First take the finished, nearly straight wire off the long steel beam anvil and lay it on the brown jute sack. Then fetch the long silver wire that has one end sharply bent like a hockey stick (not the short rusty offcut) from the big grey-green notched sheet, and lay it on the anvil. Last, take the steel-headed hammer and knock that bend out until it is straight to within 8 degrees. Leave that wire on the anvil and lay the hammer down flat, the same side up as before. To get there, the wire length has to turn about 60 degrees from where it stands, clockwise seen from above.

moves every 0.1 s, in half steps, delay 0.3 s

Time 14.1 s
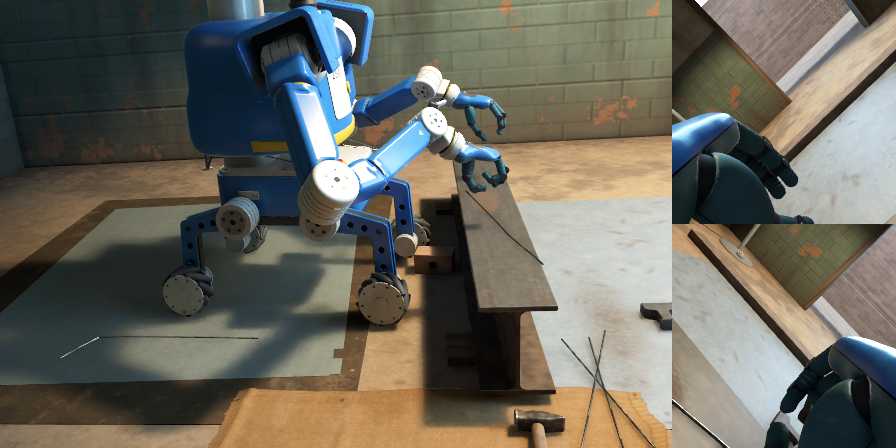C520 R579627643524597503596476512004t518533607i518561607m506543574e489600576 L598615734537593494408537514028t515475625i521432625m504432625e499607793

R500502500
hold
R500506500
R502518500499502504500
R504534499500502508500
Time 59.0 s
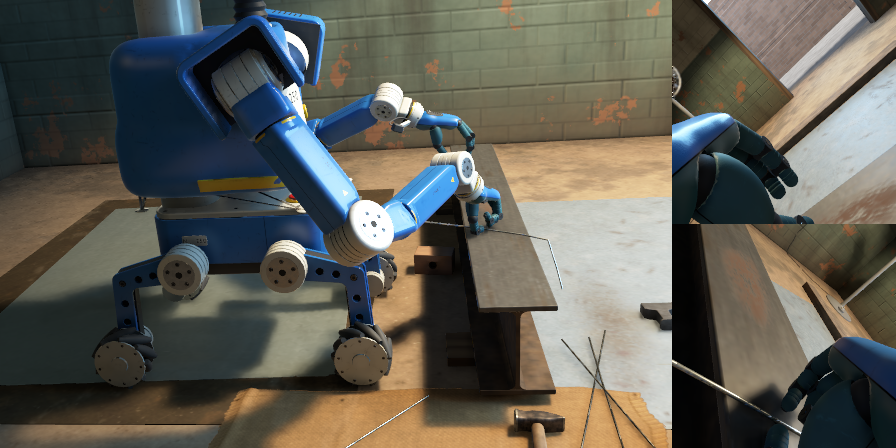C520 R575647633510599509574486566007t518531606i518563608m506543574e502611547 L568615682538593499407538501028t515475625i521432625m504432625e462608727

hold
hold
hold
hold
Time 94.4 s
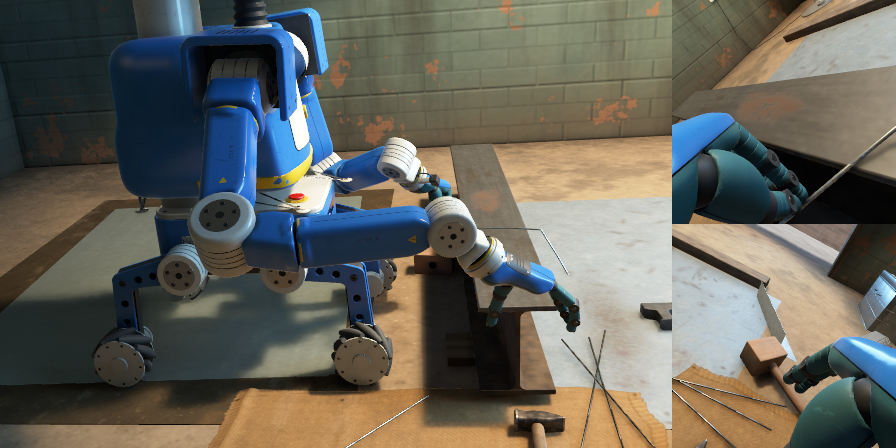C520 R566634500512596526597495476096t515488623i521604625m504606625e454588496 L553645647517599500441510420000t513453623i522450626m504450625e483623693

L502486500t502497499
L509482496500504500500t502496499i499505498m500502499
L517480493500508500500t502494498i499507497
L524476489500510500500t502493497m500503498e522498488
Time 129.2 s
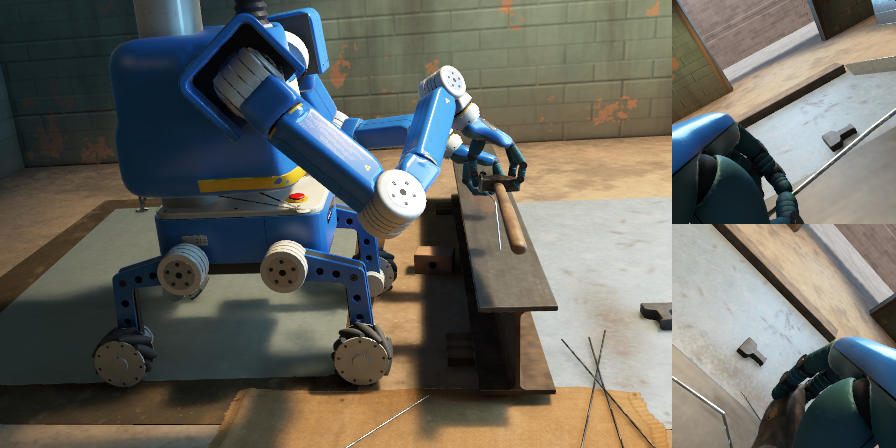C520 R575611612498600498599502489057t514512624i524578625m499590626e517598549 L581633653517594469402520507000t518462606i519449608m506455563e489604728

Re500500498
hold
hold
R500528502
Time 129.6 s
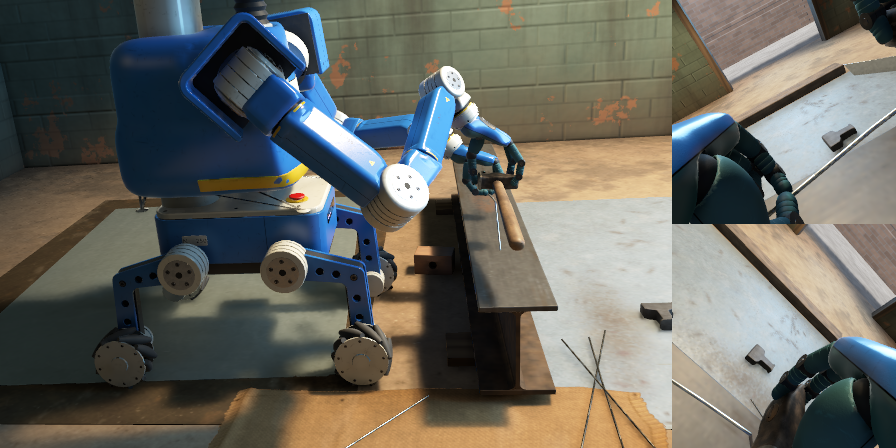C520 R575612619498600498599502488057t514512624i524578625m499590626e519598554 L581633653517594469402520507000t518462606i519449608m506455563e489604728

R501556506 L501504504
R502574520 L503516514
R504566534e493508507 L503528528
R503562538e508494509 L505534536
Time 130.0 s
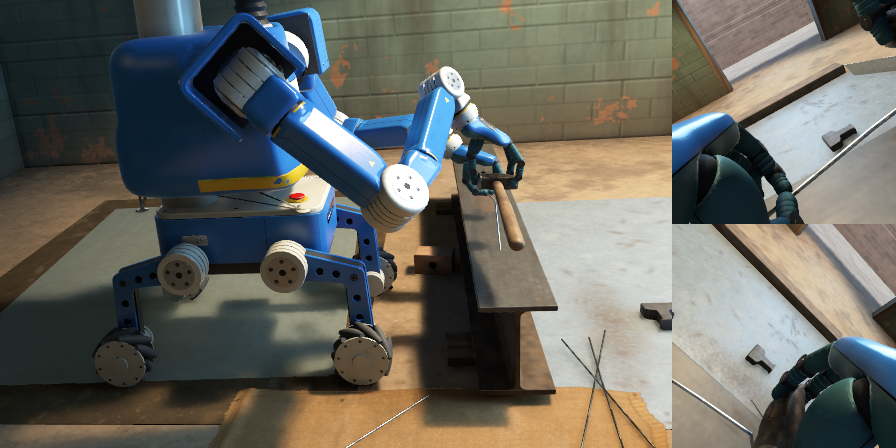C520 R575613619498600498599502489057t514512624i524578625m499590626e518598554 L581633653517594469402520507000t518462606i519449608m506455563e489604728

R504548534e508494509 L505530536500500498500
R502526522e504498509 L502518524
Re501500504
hold
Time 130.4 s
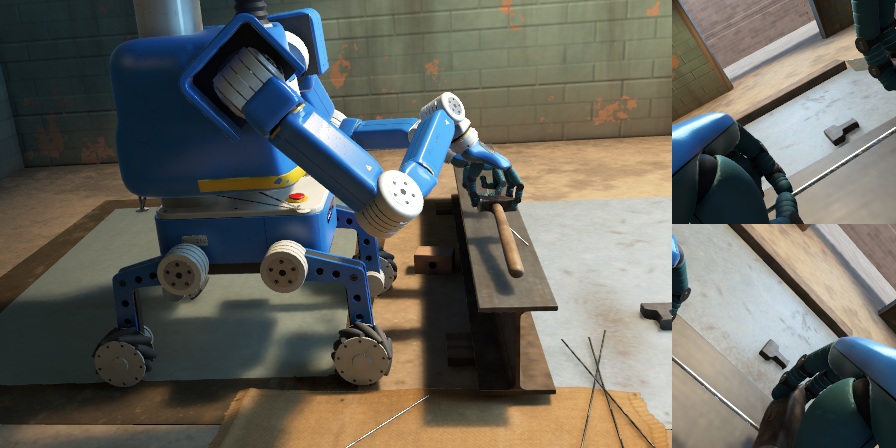C520 R576627624498600498599502489057t514512624i524578625m499590626e516601555 L582638657517594469402520507000t517462606i519449608m506455563e487603730

hold
hold
R500498500
hold
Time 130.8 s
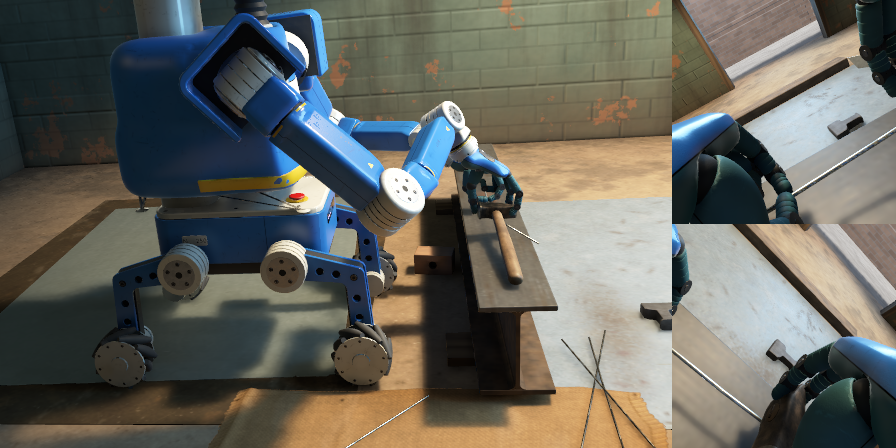C520 R576631627498600498599502488057t514512624i524578625m499590626e517600557 L582640660518594469402521507000t517462606i519449608m506455563e485602731

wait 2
R498480498e512484490 L498492500
R499460494e525470483 L498484500
R499430486e531462480 L500474498
R498412480e527466481 L499466494
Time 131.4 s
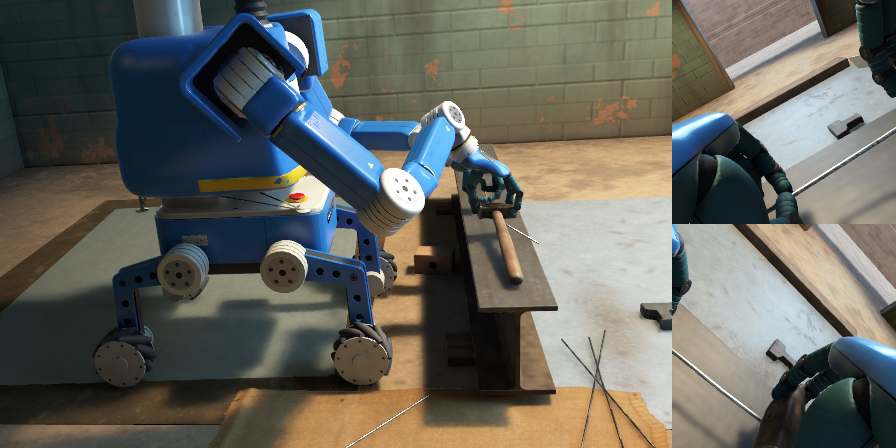C520 R577631627498600498599502488057t514512624i524578625m499590626e517600557 L582640660518593469402521507000t517462606i519449608m506455563e485602731

R495400464e521468474 L498454490
R493402450e516468466 L496448489
R490408439e511470459 L495446487
R491416441e509472460 L496446489
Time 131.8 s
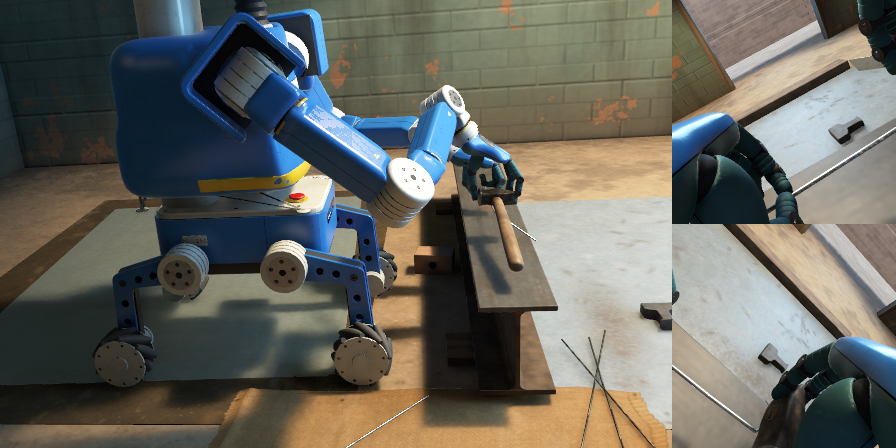C520 R576620624498600498599502489057t514512624i524578625m499590626e522595553 L582635660518593469402521507000t517461606i519449608m506455563e486601732

R493434450e508478468 L498452490
R496454466498500500500e506484478 L498460490
R497476484e502492489 L499478494
R499488494e501496496
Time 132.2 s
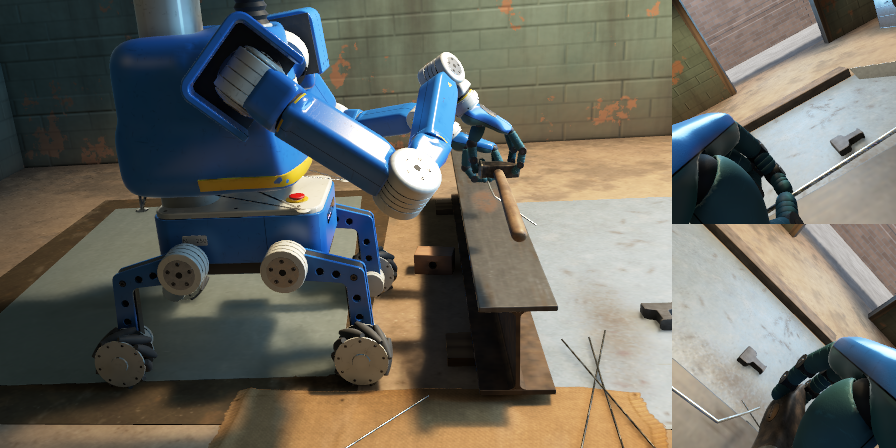C520 R575602614498600499599502489057t514512624i524578625m499590626e524589546 L582625657518593469402521507000t517461606i519449608m506455563e490599733

Re502498500
hold
hold
R498498502 L500502502500494500500
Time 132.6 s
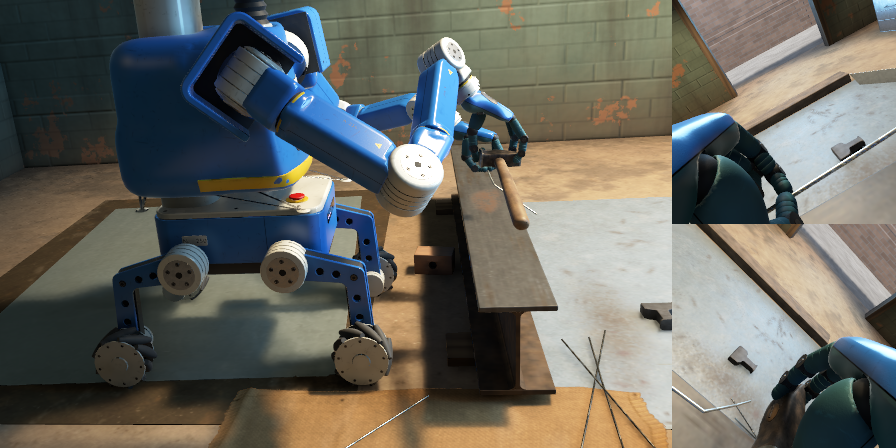C520 R574596609498600499599502489057t514512624i524578625m499590626e524587544 L581620656518593469402521507000t517461606i519449608m506455563e492598733

L500504502500488502500
L501508504499478504500
L501510504499470504500
L501512506501462504500
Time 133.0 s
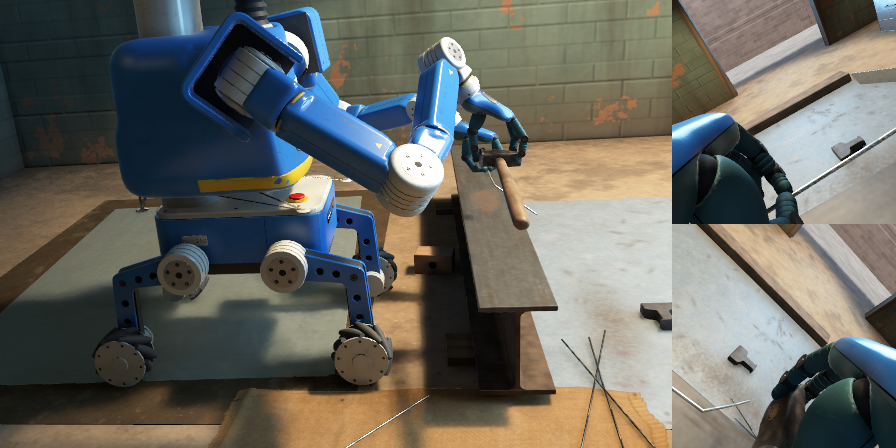C520 R574597609498600498599502489057t514512624i524578625m499590626e525587544 L582620656518594470402521506000t517461606i519449608m506455563e492598732

L501512506501460504500
L503512506501460506500
L503514506501460506500e516526456
L503520506501464504500
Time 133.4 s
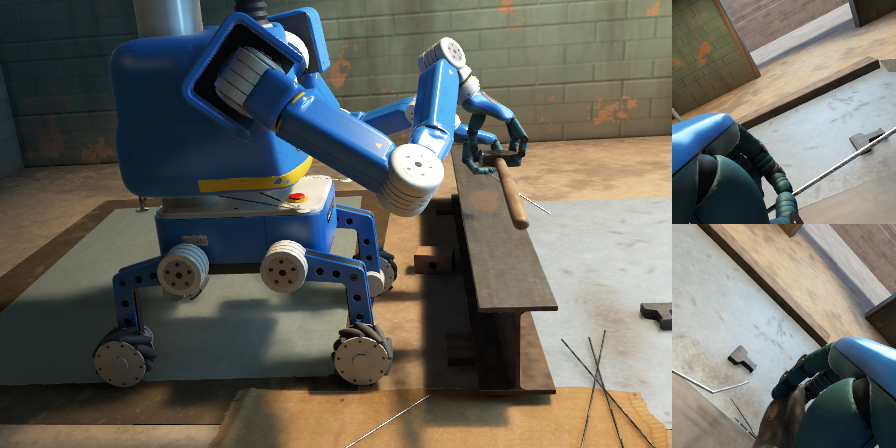C520 R574597609498600498599502489057t514512624i524578625m499590626e525587544 L582622657521594473402518488000t517461606i519449608m506455563e492604727

L503530506501472504500
L501542504500482502500
L500550502
L498554502500496500500
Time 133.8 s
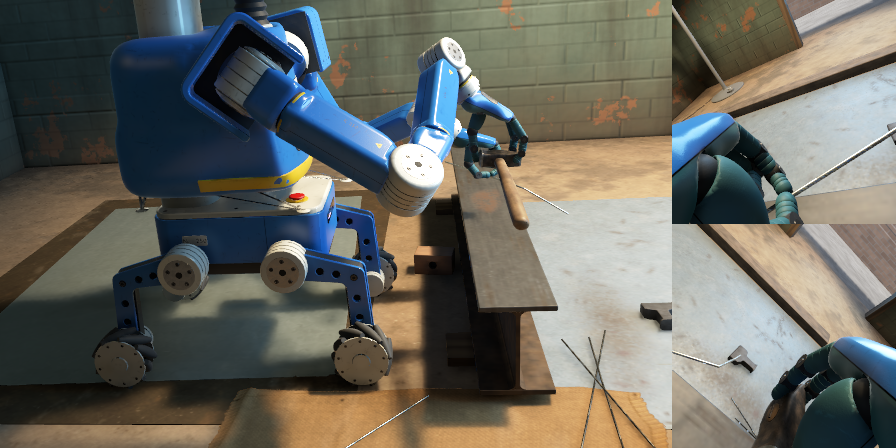C520 R574597609498600498599502489057t514512624i524578625m499590626e525587544 L583624658524595479408515463000t517461606i519449608m506455563e494609719

L500554502
L498554500500500500500e487506496
L498554500e489504498
L500548500
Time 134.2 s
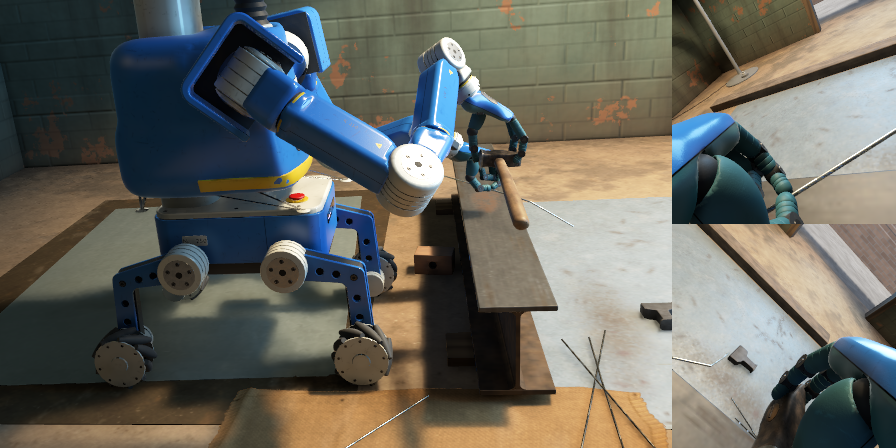C520 R574597609498600498599502489057t514512624i524578625m499590626e525587544 L583633659524595481412514455000t517461606i519449608m506455563e492612715

L500542502
L498528500
hold
hold
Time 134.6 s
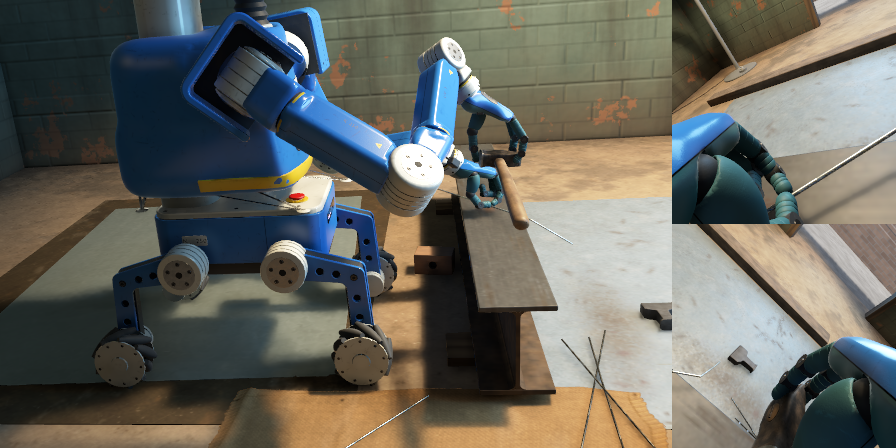C520 R574597609498600498599502489057t514512624i524578625m499590626e525587544 L583644659524595481412513455000t517461606i519449608m506455563e489614715

L500502500
hold
Lt502492495i501506496
Lt502494497i501504498
Lt502495497i501503498
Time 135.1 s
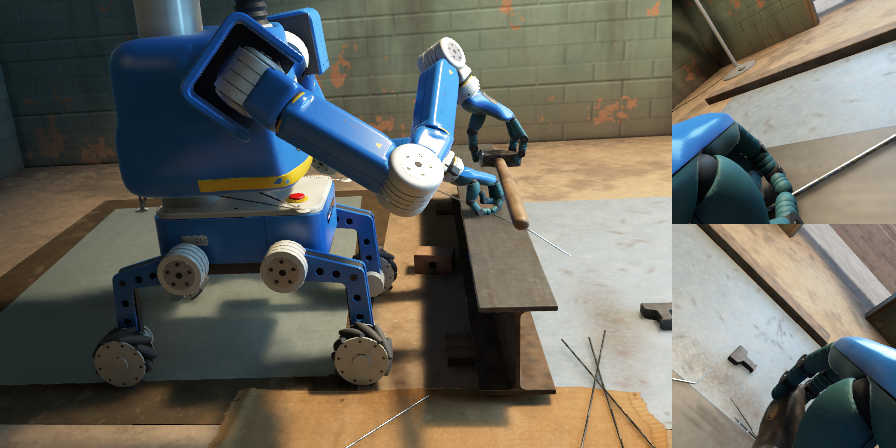C520 R574597609498600498599502489057t514512624i524578625m499590626e525587544 L583647659524595481411513455000t517461606i519449608m506455563e488614714

Lt501496498i500502499
Lt501497498i500501499m500500501
Lt501498499m500500502
Lt501499499m500501503
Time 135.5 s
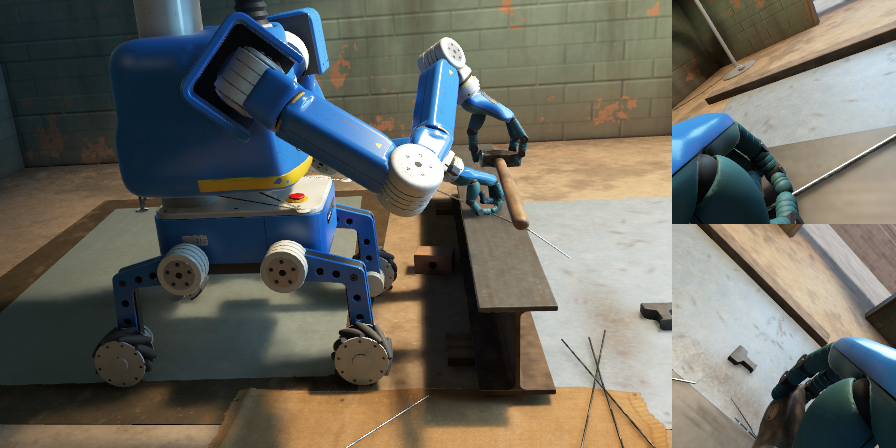C520 R574597609498600498599502489057t514512624i524578625m499590626e525587544 L583647659524595481411513455000t518461606i519448608m506455563e488614714

Lm500501503
Lt500499500m500500503
Lt500499500i500501500m500500502
Lt500499500i500501500m500500499
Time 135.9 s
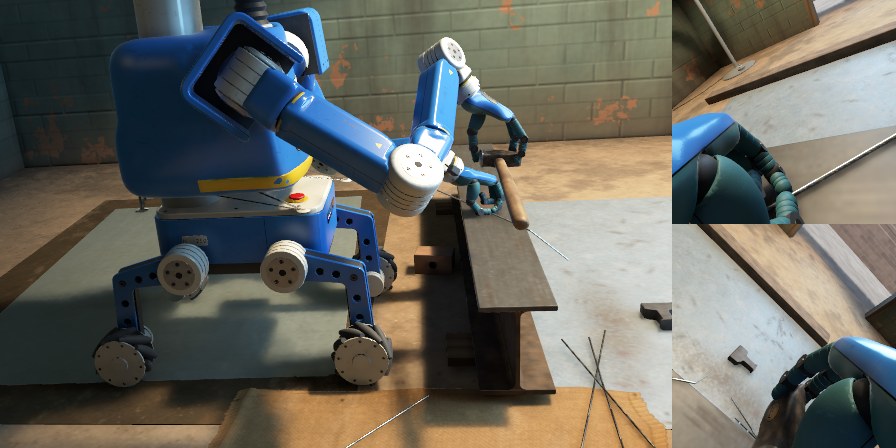C520 R574597609498600498599502489057t514512624i524578625m499590626e525587544 L583647659524595481411513455000t518462605i519448608m506456566e488614714

Lt500501500i500499500
Lt500504500i500497500
Lt500506501i499494500
Lt500508501i499490500m500500502
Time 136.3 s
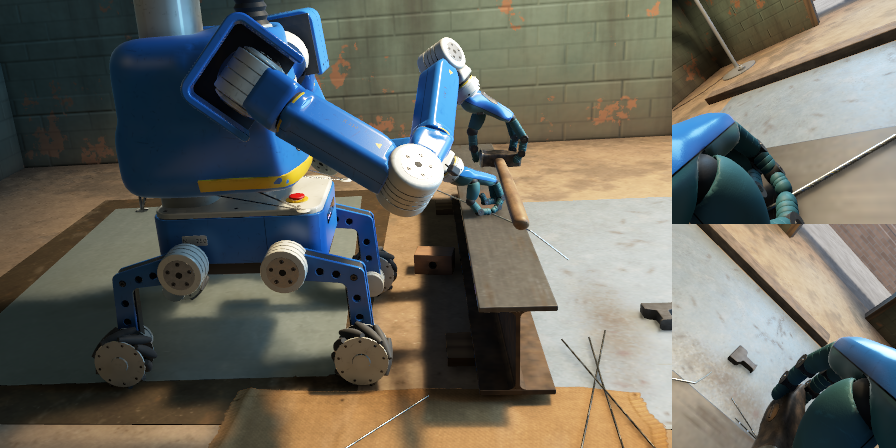C520 R574597609498600498599502489057t514512624i524578625m499590626e525587544 L583647659524595481411513455000t518462606i519448608m506456567e488614714

Lt500508502i499493500m500502504
Lt500507502i500497500m500500506
Lt500506502m500500506
Lt499505502m500499504
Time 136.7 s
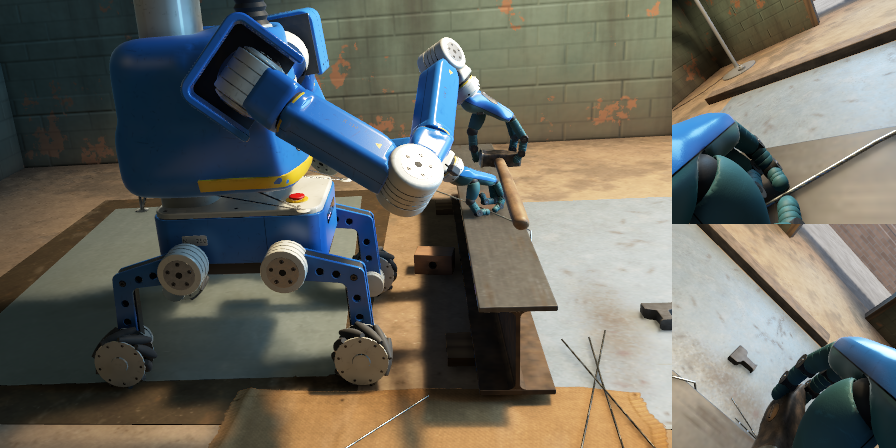C520 R574597609498600498599502489057t514512624i524578625m499590626e525587544 L583647659524595481412513455003t518467605i518440608m506457567e488614714

Lt499504501
hold
Lt499502501
hold
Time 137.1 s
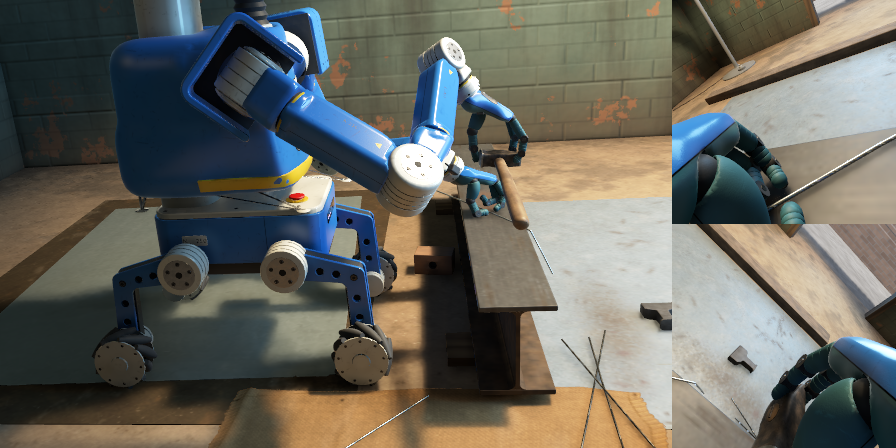C520 R574597609498600498599502489057t514512624i524578625m499590626e525587544 L583647659524595481412513455008t518471606i518439608m506457573e488614714

Lt499501502
hold
Lt499500501
hold
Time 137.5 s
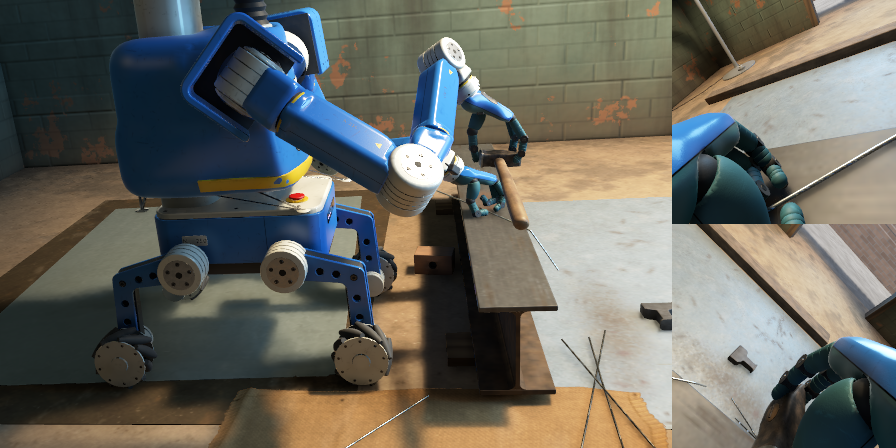C520 R574597609498600498599502489057t514512624i524578625m499590626e525587544 L583647659524595481411513455009t518471606i518439608m506457574e488614714

hold
hold
Lt499500501
hold
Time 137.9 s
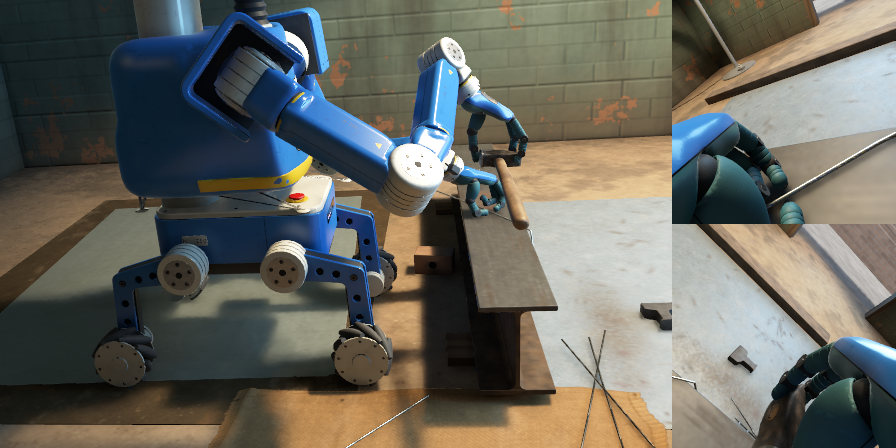C520 R574597609498600498599502489057t514512624i524578625m499590626e525587544 L583647659524595481411513455008t518470606i518439608m506457574e488614714

hold
hold
hold
Lt499500501
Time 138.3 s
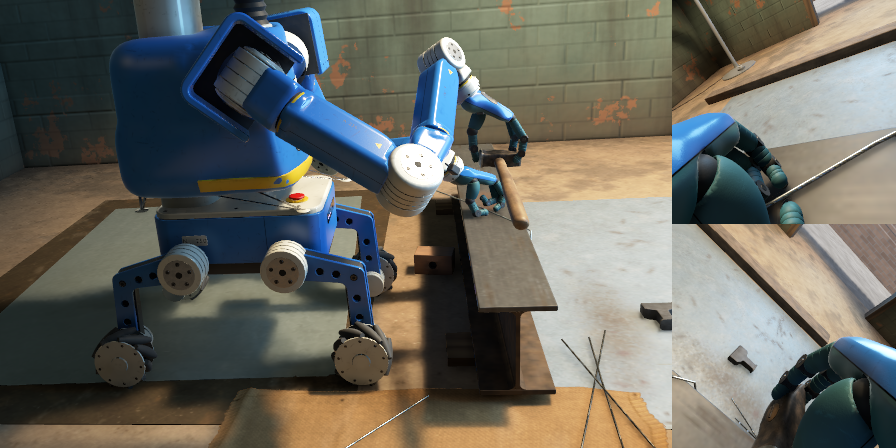C520 R574597609498600498599502489057t514512624i524578625m499590626e525587544 L583646659524595481411513455007t518470606i518439608m506457574e488614714

hold
hold
hold
hold
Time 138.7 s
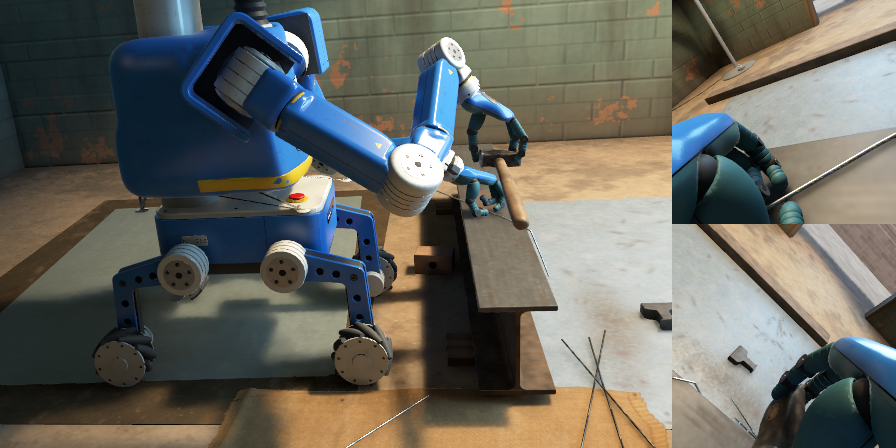C520 R574597609498600498599502489057t514512624i524578625m499590626e525587544 L583646659524595481411513455007t518470606i518439608m506457574e488614714

hold
hold
hold
hold
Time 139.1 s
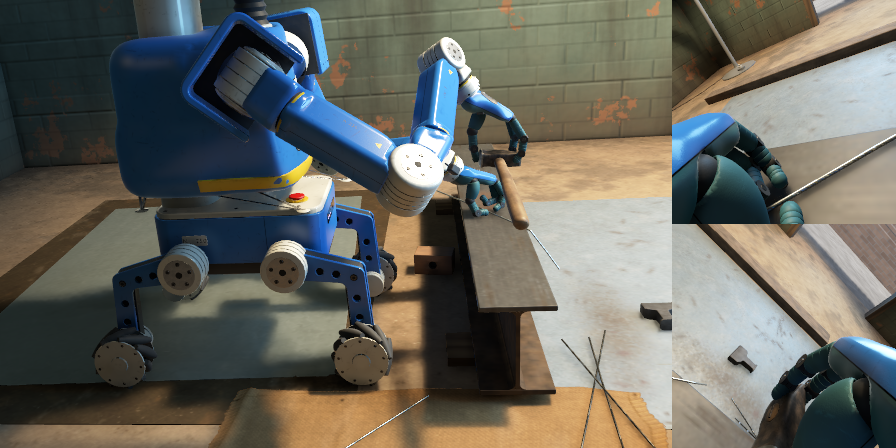C520 R574597609498600498599502489057t514512624i524578625m499590626e525587544 L583646659524595481411513455007t518470607i518439608m506457574e488614714

hold
hold
hold
hold
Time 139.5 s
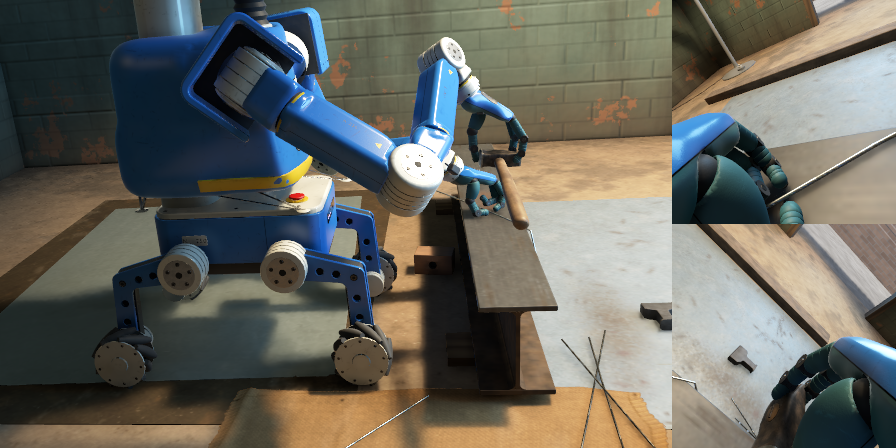C520 R574597609498600498599502489057t514512624i524578625m499590626e525587544 L583646659524595481411513455007t517470607i518439608m506457574e488614714

hold
hold
Lt499500500
hold
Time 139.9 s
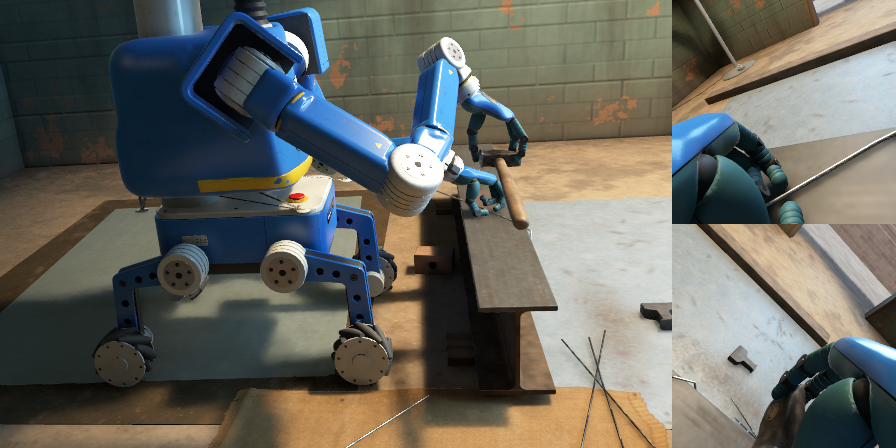C520 R574597609498600498599502489057t514512624i524578625m499590626e525587544 L583646659524595481411513455007t517470607i518439608m506457574e488614714

hold
hold
hold
hold
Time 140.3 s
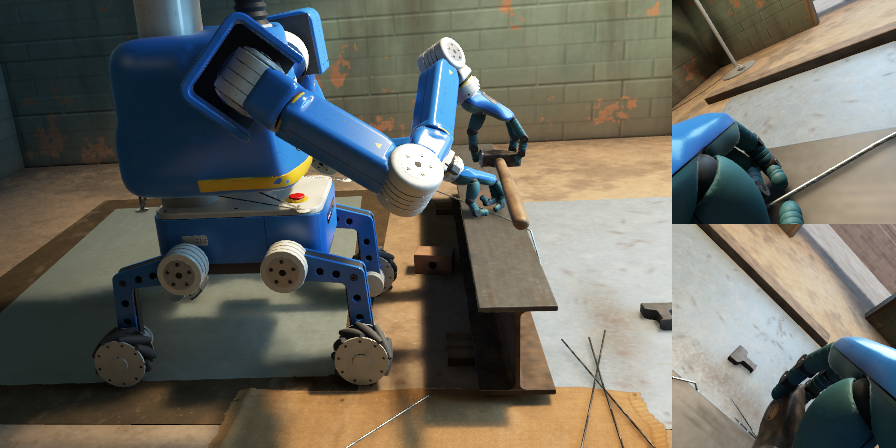C520 R574597609498600498599502489057t514512624i524578625m499590626e525587544 L583647659524595481411513455007t517469606i518439608m506457574e488614714

hold
hold
hold
Lt499501501
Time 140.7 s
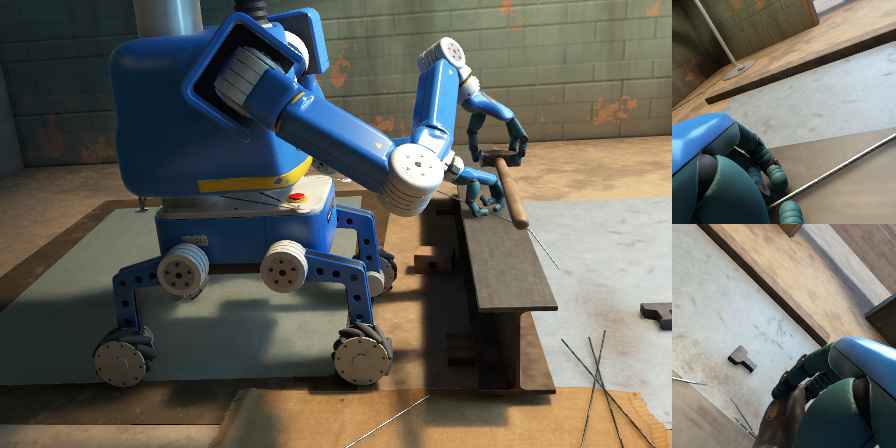C520 R574597609498600498599502489057t514512624i524578625m499590626e525587544 L583647659524595481411513455007t517469606i518439608m506457574e488614714

hold
hold
hold
hold
